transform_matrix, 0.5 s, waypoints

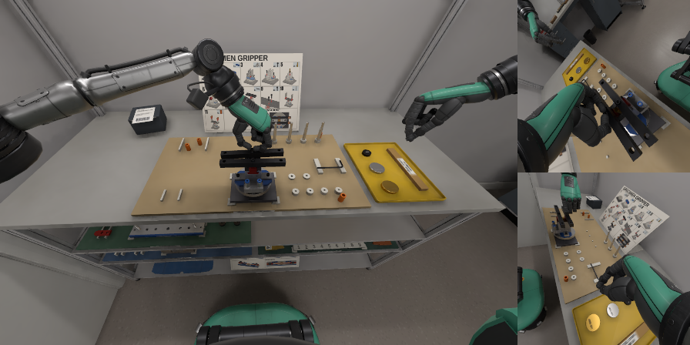R 475 -397 205, -23 24 -94, 72 70 0, 0, tips 10 46 123, 21 48 123, 6 44 68, -10 41 60, -22 41 54. L 499 -10 154, 4 7 -100, 22 97 7, 0, tips 18 -35 107, 19 -54 108, 6 -44 67, -10 -42 60, -21 -41 54. Base. Head -3 40. Camera 146 -4 457, 67 -4 -74, -5 -100 1
right matrix: -0.657 0.717 -0.234 0.475 0.674 0.697 0.244 -0.397 0.338 0.003 -0.941 0.205; gripper: 0.000; thumb: 0.010 0.046 0.123; index: 0.021 0.048 0.123; middle: 0.006 0.044 0.068; ring: -0.010 0.041 0.060; little: -0.022 0.041 0.054
left matrix: -0.976 0.215 0.037 0.499 0.218 0.974 0.066 -0.010 -0.022 0.073 -0.997 0.154; gripper: 0.000; thumb: 0.018 -0.035 0.107; index: 0.019 -0.054 0.108; middle: 0.006 -0.044 0.067; ring: -0.010 -0.042 0.060; little: -0.021 -0.041 0.054
base: 0.000 0.000 0.000
head: -0.052 0.696

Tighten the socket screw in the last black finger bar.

right matrix: -0.656 0.717 -0.235 0.475 0.674 0.697 0.245 -0.398 0.340 0.003 -0.941 0.204; thumb: 0.011 0.046 0.123; middle: 0.006 0.044 0.067; little: -0.021 0.041 0.054
left matrix: -0.876 0.480 0.041 0.499 0.482 0.875 0.054 -0.009 -0.010 0.067 -0.998 0.153; ring: -0.009 -0.041 0.060; little: -0.021 -0.041 0.053
